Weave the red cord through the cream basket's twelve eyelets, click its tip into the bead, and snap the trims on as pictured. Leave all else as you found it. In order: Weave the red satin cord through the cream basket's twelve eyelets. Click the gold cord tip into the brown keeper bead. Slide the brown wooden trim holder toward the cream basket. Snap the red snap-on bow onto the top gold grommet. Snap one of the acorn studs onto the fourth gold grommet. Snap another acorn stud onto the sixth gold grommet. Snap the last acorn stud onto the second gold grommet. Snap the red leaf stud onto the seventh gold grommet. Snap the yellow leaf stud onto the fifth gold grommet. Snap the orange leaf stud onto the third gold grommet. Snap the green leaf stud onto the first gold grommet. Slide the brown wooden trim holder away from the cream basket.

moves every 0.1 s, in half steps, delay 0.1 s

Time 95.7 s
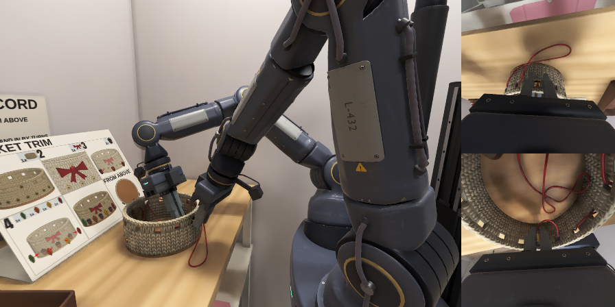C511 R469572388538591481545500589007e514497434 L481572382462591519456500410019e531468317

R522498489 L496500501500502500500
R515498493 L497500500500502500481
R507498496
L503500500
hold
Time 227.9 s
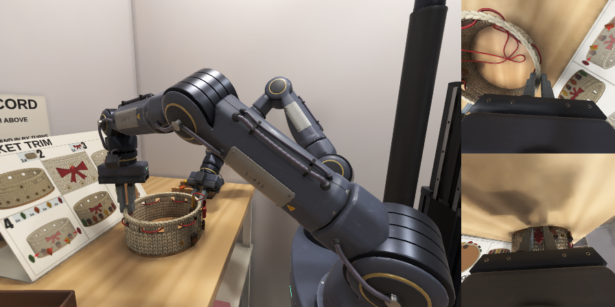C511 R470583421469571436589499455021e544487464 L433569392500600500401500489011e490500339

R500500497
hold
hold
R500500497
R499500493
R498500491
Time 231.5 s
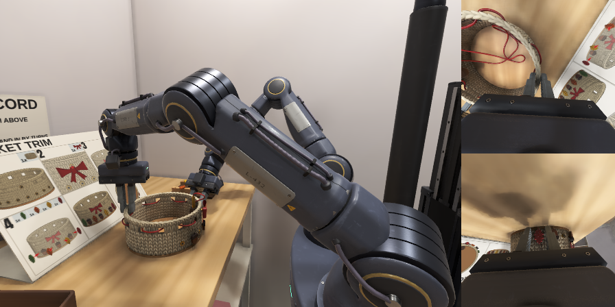C511 R470583422469570436589498455029e544487464 L433569392500600500401500490011e490500339

R502486546516496491500 L502498493500494500500
R489478564534492484500 L504498486500488500500
R478474595555488475500 L504498481500478500500
R473476620571488469500 L506498476500472500500
R469476636581488468500 L510498471500464500500
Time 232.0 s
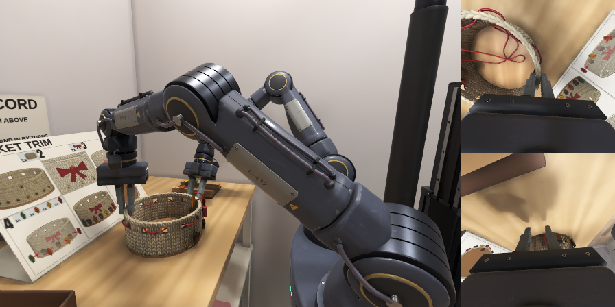C511 R466578443486592464592499461029e541483454 L433569389500600500403500476011e491497337

R467478641582486470500 L513496468500458500500e508482475
R467482641583486471500 L517498467500456500500
R467484638585486473500 L518498469500458500500
R467488638586486475500 L518498472500462500500
R468490632583488477500e418560441 L518498477500468500500
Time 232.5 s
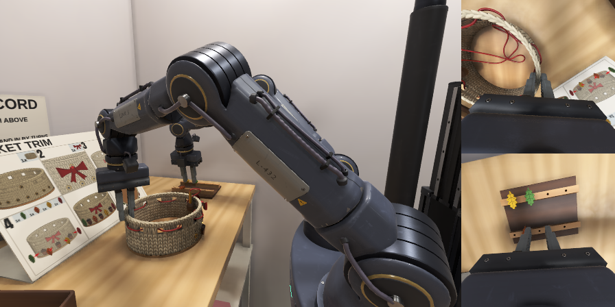C511 R458574480511592537596499472029e522490440 L437569381500600500419500442011e495491331

R474496606568490484500 L514498486500476500500
R481500576551490489500 L512498490500482500500
R491502542529494494500 L508498494500490500500
hold
hold
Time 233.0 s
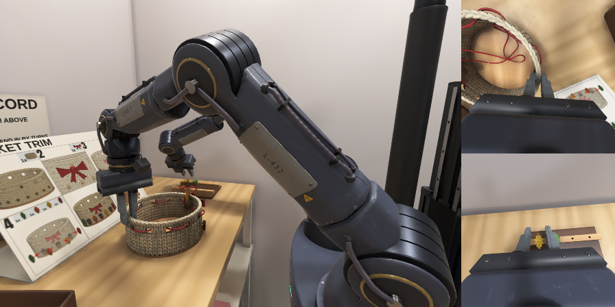C511 R453574497515571569598500478029e512499433 L439569378500600500427500431011e497489329

hold
R500504494
R499510490
R500514487
R500516487
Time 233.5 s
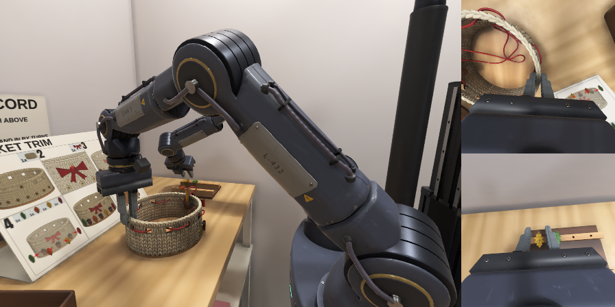C511 R453576495515571569598500478029e511500432 L439569378500600500427500431011e497489329

R501514492
R500512497
R502508499
R502506499500500500471
R502502499
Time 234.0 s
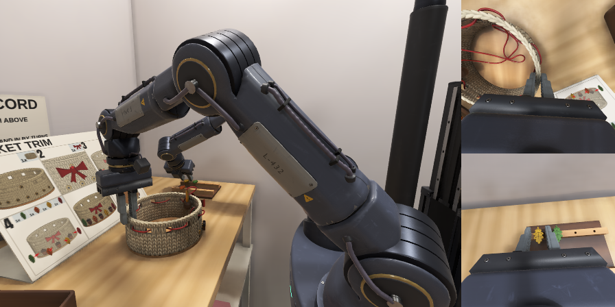C511 R453579494515571569598500478029e510502431 L439569378500600500427500431011e497489329

hold
hold
hold
hold
hold
R503492500
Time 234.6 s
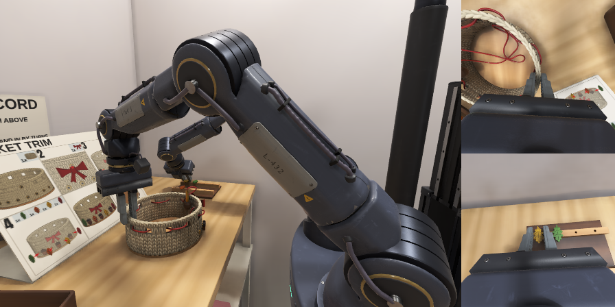C511 R452579494515571569598500478021e510502431 L439569378500600500427500431011e497489329

R503486500
R502478499
R502474493498500501500
R508476472484502503500
R518480443465506508500
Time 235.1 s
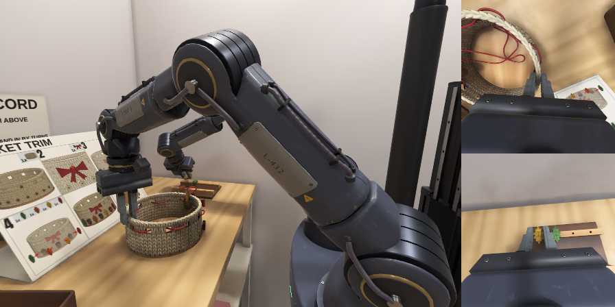C511 R453574492515574565598500478021e513498432 L439569378500600500427500431011e497489329

R529486410442510515500
R534488382426514521500
R535492368418514524500
R537496364415514527500
R537498364417514529500
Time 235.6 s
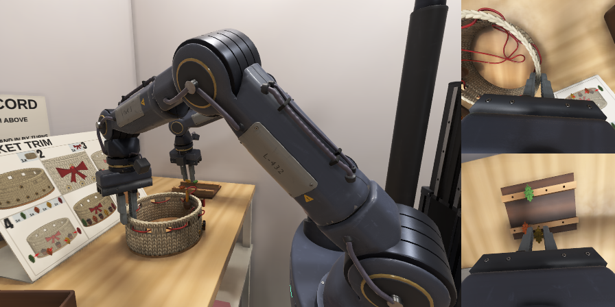C511 R461572462502600507594501467021e532484444 L439569378500600500427500431011e497489329

R535498365418514530500
R535502365418514533500
R535504371422514535500
R528508397438512529500e539506543
R520510425454510523500
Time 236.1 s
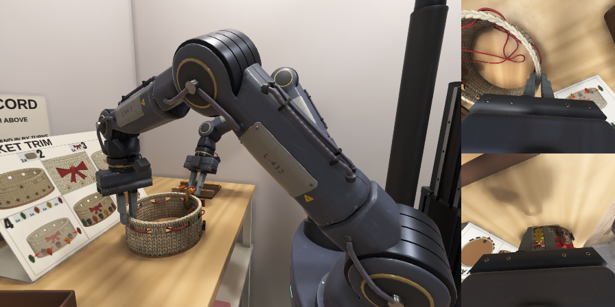C511 R470574430473579445590500456021e549480458 L439569378500600500427500431011e497489329

R512508458475506513500
R506504485491502505500
hold
hold
R502512496
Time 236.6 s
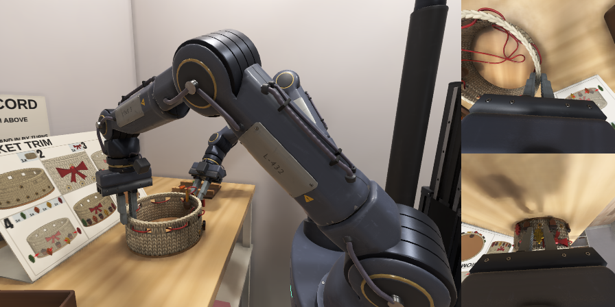C511 R471575425467571437589500454021e550482461 L439569378500600500427500431011e497489329

R502526490499500498500
R501534486499502498500
R498532486
R498522486
R498510488
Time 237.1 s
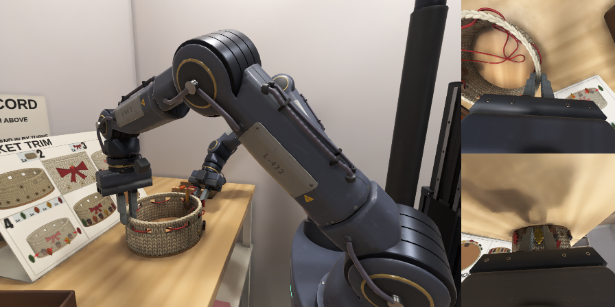C511 R471582422467571437588499453021e545485463 L439569378500600500427500431011e497489329

R499502493500500500500
hold
hold
R500500497
R498502494
R497502490
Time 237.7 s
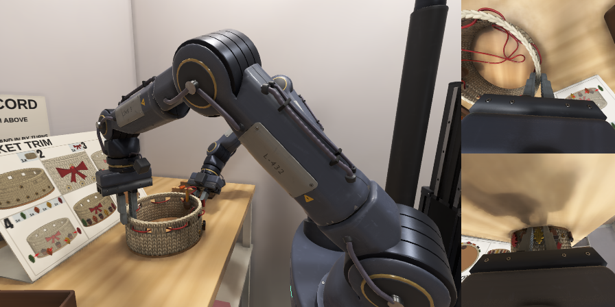C511 R470583420468571437588499453021e544486462 L439569378500600500427500431011e497489329

R497502490
R497500490 L504498502
R496500485 L504498505
R493500482 L506500508
R493500482 L508502509
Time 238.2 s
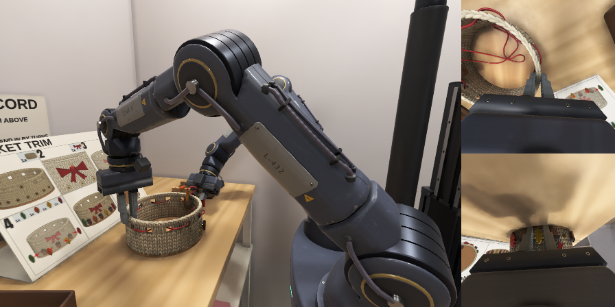C511 R469583419467571437588499453021e543486462 L439569378500600500427499431011e497489329

R493500480 L509504511
R492500478 L510504515
hold
hold
R496500485 L509504511
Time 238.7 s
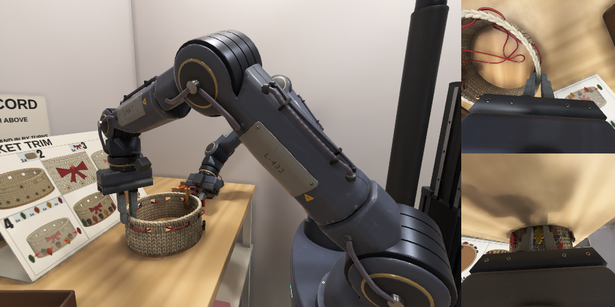C511 R469583418468572438588499453021e543486461 L439568379499600499427498431011e497489330

R499500493 L508502506
R502500499 L507500502
R505500503 L504498499
R505500503 L503498497
hold
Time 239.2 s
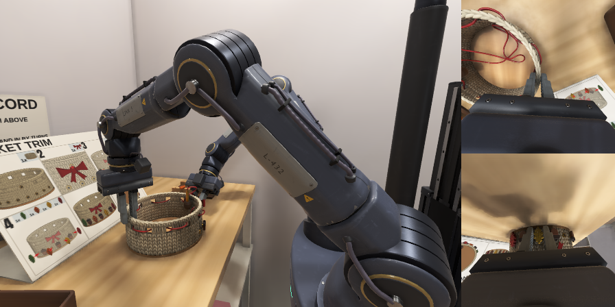C511 R469583419467571437588499453021e544486462 L440569379500600500427500431011e497489329

hold
R502500499
R500500497500500500510
R500500497500500500508
hold
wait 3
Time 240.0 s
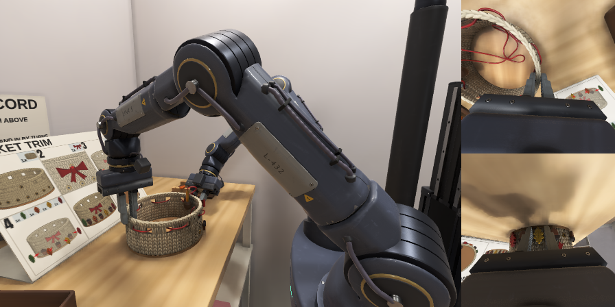C511 R469583418468571437588499453029e543486462 L439569378500600500427500431011e497489329

hold
R507498505
R513496512
R515494521
R512492529503500497500
R501484538516496491500 L505498496500494500500
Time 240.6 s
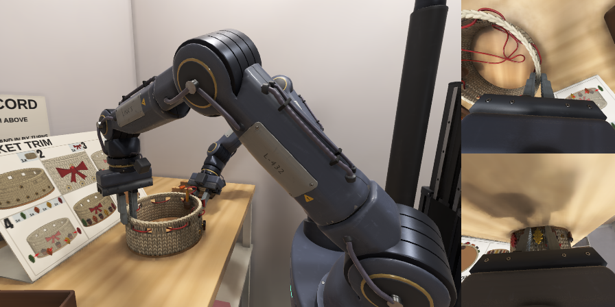C511 R471583422468571437588499453029e546485463 L439569378500600500428500431011e497489329

R489478549531492484500 L509498492500486500500
R477476566553488476500 L512498487500478500500
R470476588569486467500 L517498483500470500500
R465476598579486467500 L524498482500464500500
R465480601581486468500e426510416 L529498481500458500500
